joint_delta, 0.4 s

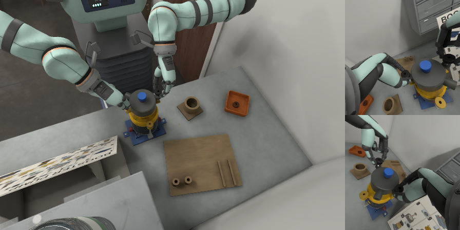R joints 128 62 -124 116 93 -21 69, 490 -78 246, -15 28 -95, 90 43 -1, 9, tips 14 25 104, 14 55 105, 5 37 53. L joints 87 51 -67 122 82 -98 140, 489 36 246, 6 -35 -93, -98 -21 2, 9, tips 13 -25 104, 12 -55 105, 6 -38 53. Torso joints 228. Base. Camera 803 -100 760, -38 25 -89, 40 91 8

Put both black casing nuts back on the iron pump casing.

R490496499502462505530491t501512496i501488497m500500500 L489497496501484505501491t501488497i502512496m500500500 B500500500
